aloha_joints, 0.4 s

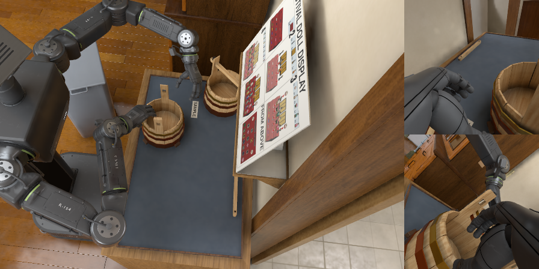R joints 76 24 -88 132 27 -61 55, 377 113 162, 28 28 -92, 43 82 38, 41, tips 13 12 105, 18 66 105, 3 66 105, -10 67 102, -23 69 92. L joints 85 65 -90 87 129 -62 -17, 511 257 151, -38 -40 -84, -78 62 5, 63, tips 12 -2 104, 17 -78 106, 4 -78 105, -11 -78 102, -23 -76 91. Torso joints 618. Base. Camera 571 -463 1183, 2 46 -89, 99 8 6
[1.476, 1.136, -1.565, 1.517, 2.254, -1.078, -0.298, 0.78, 0.012, -0.002, 0.104, 0.017, -0.078, 0.106, 0.004, -0.078, 0.105, -0.011, -0.078, 0.102, -0.023, -0.076, 0.091, 1.321, 0.418, -1.540, 2.307, 0.469, -1.067, 0.966, 0.51, 0.013, 0.012, 0.105, 0.018, 0.066, 0.105, 0.003, 0.066, 0.105, -0.010, 0.067, 0.102, -0.023, 0.069, 0.092, 0.618, 0.000, 0.000, 0.000]

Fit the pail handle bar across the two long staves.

[1.522, 1.153, -1.534, 1.464, 2.270, -1.181, -0.306, 0.79, 0.012, -0.002, 0.104, 0.017, -0.078, 0.106, 0.004, -0.078, 0.105, -0.011, -0.078, 0.102, -0.024, -0.079, 0.090, 1.410, 0.391, -1.478, 2.370, 0.577, -1.155, 1.005, 0.51, 0.013, 0.012, 0.105, 0.018, 0.067, 0.105, 0.003, 0.067, 0.105, -0.010, 0.067, 0.103, -0.023, 0.069, 0.092, 0.619, 0.000, 0.000, 0.000]
